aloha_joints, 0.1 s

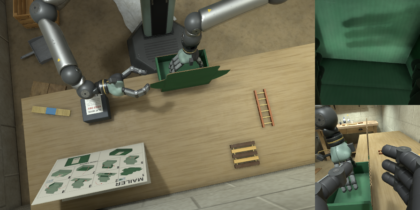R joints 51 61 -55 88 -37 62 139, 563 -187 1114, 2 100 -1, 100 -2 -1, 42, tips 0 -31 145, 23 29 146, 0 29 146, -23 29 146. L joints 103 14 -111 111 -69 -7 94, 484 22 945, 20 -2 -98, 1 100 -1, 126, tips 0 76 145, 23 -74 147, 0 -74 147, -23 -74 147. Torso joints 770. Base. Camera 846 -193 2009, -19 4 -98, 19 98 0
[1.791, 0.246, -1.939, 1.929, -1.205, -0.116, 1.648, 1.00, 0.000, 0.076, 0.145, 0.023, -0.074, 0.147, 0.000, -0.074, 0.147, -0.023, -0.074, 0.147, 0.888, 1.067, -0.955, 1.532, -0.649, 1.074, 2.429, 0.33, 0.000, -0.031, 0.145, 0.023, 0.029, 0.146, 0.000, 0.029, 0.146, -0.023, 0.029, 0.146, 0.770, 0.000, 0.000, 0.000]

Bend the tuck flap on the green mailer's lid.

[1.776, 0.244, -1.947, 1.921, -1.197, -0.131, 1.641, 1.00, 0.000, 0.076, 0.145, 0.023, -0.074, 0.147, 0.000, -0.074, 0.147, -0.023, -0.074, 0.147, 0.889, 1.066, -0.957, 1.530, -0.649, 1.075, 2.429, 0.33, 0.000, -0.030, 0.145, 0.023, 0.029, 0.146, 0.000, 0.029, 0.147, -0.023, 0.029, 0.146, 0.770, 0.000, 0.000, 0.000]
